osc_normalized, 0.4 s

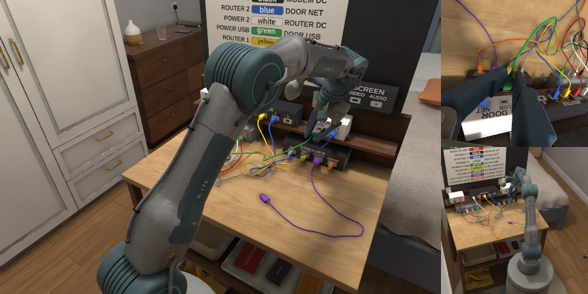R 652 -187 152, 15 27 -95, 26 92 30, 15. Base. Camera -169 -275 645, 74 37 -56, 41 -91 -5

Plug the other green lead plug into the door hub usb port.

[0.197, -0.032, -0.087, 0.009, 0.008, 0.149, 0.79, 0.000, 0.000, 0.000]
